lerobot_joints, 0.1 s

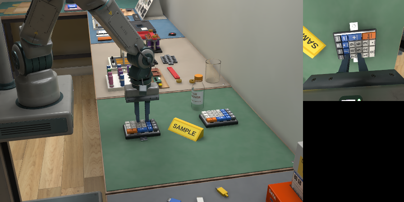R joints -116 -37 -130 130 -52 36 117, 409 -135 39, -1 0 -100, -100 1 1, 21. Torso joints 478. Base. Camera 249 -1245 652, 15 88 -44, 98 -18 -2
{"j1.pos": -116.3, "j2.pos": -37.4, "j3.pos": -129.6, "j4.pos": 130.4, "j5.pos": -52.5, "j6.pos": 36.2, "j7.pos": 117.2, "grip.pos": 19, "t1.pos": 478.2, "forward.pos": 0.0, "left.pos": 0.0, "turn_left.pos": 0.0}

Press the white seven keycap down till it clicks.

{"j1.pos": -115.6, "j2.pos": -36.9, "j3.pos": -128.7, "j4.pos": 130.3, "j5.pos": -51.6, "j6.pos": 36.7, "j7.pos": 116.5, "grip.pos": 6, "t1.pos": 478.2, "forward.pos": 0.0, "left.pos": 0.0, "turn_left.pos": 0.0}
